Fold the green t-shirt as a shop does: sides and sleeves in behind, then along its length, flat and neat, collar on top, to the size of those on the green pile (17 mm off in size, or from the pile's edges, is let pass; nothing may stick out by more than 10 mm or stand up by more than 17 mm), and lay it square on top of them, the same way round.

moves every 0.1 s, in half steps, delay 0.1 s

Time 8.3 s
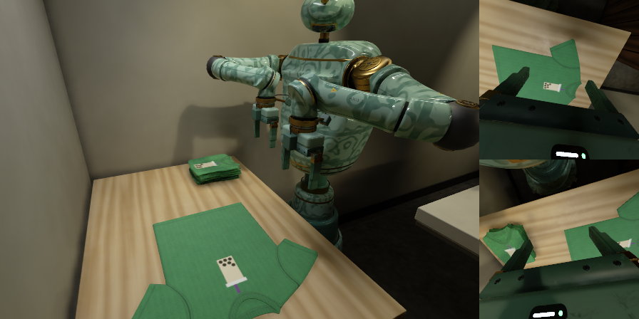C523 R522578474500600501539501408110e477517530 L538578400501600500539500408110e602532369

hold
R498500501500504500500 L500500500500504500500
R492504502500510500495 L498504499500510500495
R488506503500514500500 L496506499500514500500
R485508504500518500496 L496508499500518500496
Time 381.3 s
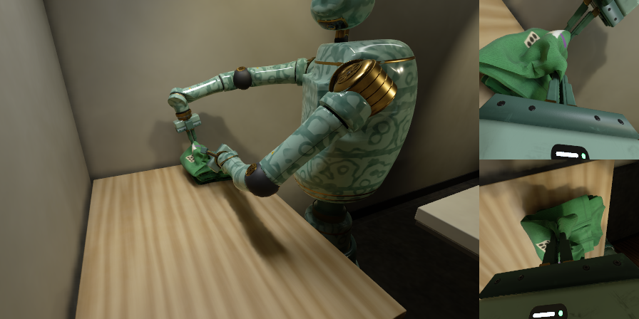C523 R449602530525596507587474541005e503529540 L468608512461524589555428543004e513576397

L497492490510504468500
L498494492511502470500
L496494493511502470500
L498494492511502472500
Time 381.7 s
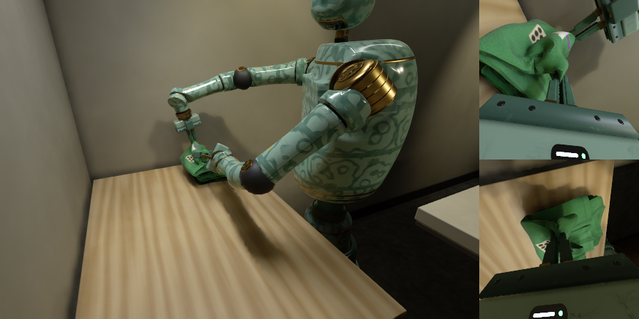C523 R449602530525596507587474541005e503529540 L468607511468524592541416536004e511573396

L498494492509504473500
L498496494510502475500
L497498497509502477500
L499498498507502480500
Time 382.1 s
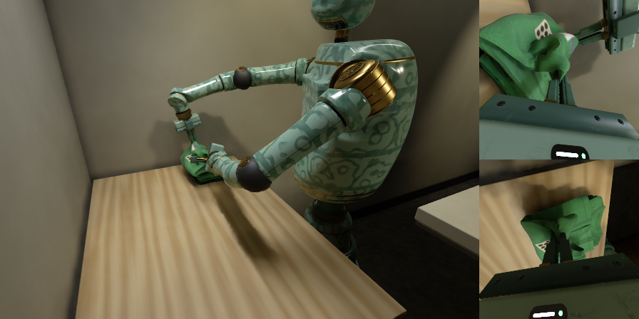C523 R449602530525596507587474541005e503529540 L467606509474522594521406528004e509571395

L499496498508502481500
hold
hold
L502500499
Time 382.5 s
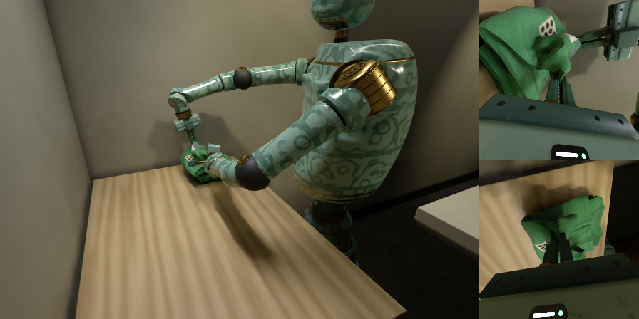C523 R449602530525596507587474541005e503529540 L467606509477521595512404524004e508570395

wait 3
R502500499500500500510
R502506499500500500504
R502510499500500500503
R500512500
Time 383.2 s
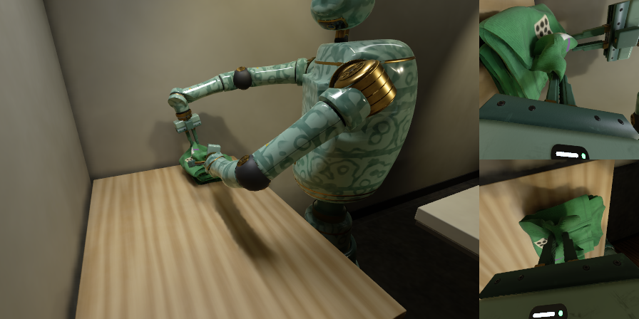C523 R449603530525597507587474541014e503529540 L467606509477521595512404524004e508570395

R500512500500500500516
R502508499
R502500499
R498486501
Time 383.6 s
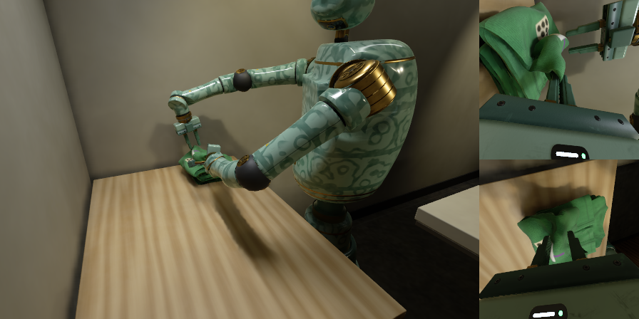C523 R449605530526596506587474541033e503531538 L467606509477521595512404524004e508570395

R496472499500500500504
R493462498
R493458498
R493460498 L499498498
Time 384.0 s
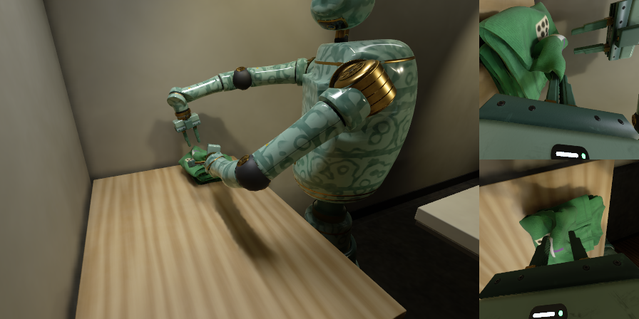C523 R448600530526596506587474542037e503529538 L467606509477521595512404524004e508570395

R498466499500498500504 L498498499
R506476500498492501500 L495500497
R513486503496484501504 L493500496
R519492503496478499500 L490500494
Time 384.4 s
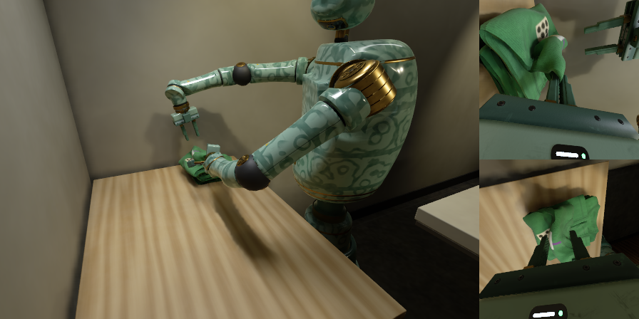C523 R447594529525597507586474544041e503524540 L466606508477521595512404524004e508570395

R523494502496474499504 L490498494
R525494502494472500500 L490498494
R529492501494472500504 L490498494
R532494502493470498500 L491500496
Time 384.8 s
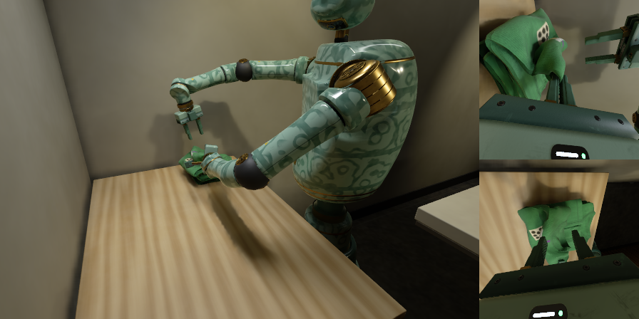C523 R451592530524597508577476559049e506521547 L464606507477521595512404524004e507569394

R533496502493468498504 L493500496
R535498501493466498500 L495500495
R537500501493464498505 L495498497
R535502501494464500500 L498498499
